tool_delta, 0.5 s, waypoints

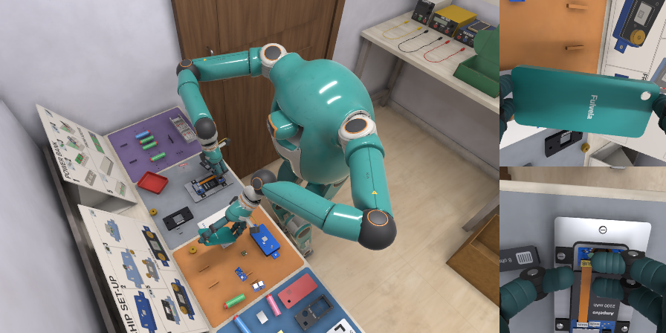R -133 966 766, 6 100 4, 65 -1 -76, 13, tips 0 -15 129, 12 14 131, -12 15 130. L -92 878 443, -55 79 -28, -64 -61 -47, 120, tips 0 70 145, 12 -66 147, -12 -68 147. Base. Camera 1008, 0 78 63, 100 0 0

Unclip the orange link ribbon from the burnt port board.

R500504511500500489499t500500500i500500500m500500500 L500500500500500500485t500486503i500509502m500509502
